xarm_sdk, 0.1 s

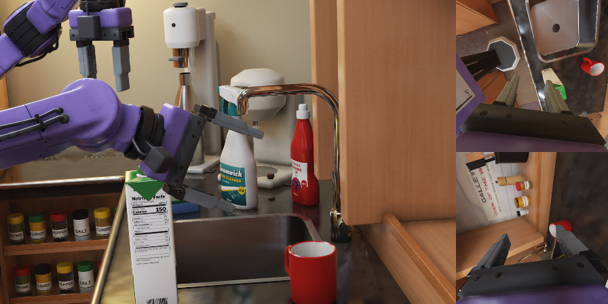R 665 -291 1182, 87 23 -44, -42 -15 -90, 94. L 467 0 1267, 0 0 -100, 90 -44 0, 52. Camera 613 -1273 1442, 4 97 -23, 100 -5 -5
right.set_servo_cartesian([665.2, -291.1, 1182.4, -116.2, -1.9, -74.4])
right.set_gripper_position(850)
left.set_servo_cartesian([467.5, -0.1, 1267.3, -179.8, -0.2, 64.0])
left.set_gripper_position(470)

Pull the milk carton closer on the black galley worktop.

right.set_servo_cartesian([674.1, -281.1, 1166.4, -106.5, -11.7, -62.5])
left.set_servo_cartesian([471.0, -14.3, 1258.4, -180.2, -0.1, 46.0])
